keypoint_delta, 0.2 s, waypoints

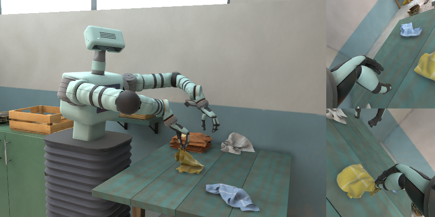R 98 399 1359, 1 100 0, 97 0 -26, 0, tips 14 40 104, 18 47 105, 3 42 105. L 241 346 1495, 0 100 -1, -77 1 64, 40, tips 13 -13 104, 18 -65 105, 3 -65 105. Base. Camera 1324, 0 16 99, 100 -3 0

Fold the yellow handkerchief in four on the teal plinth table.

R506467497497501497498501500t500509497i499496498m500497498 L500500500503500497497500503t500501500i500500500m500500500 B500500500
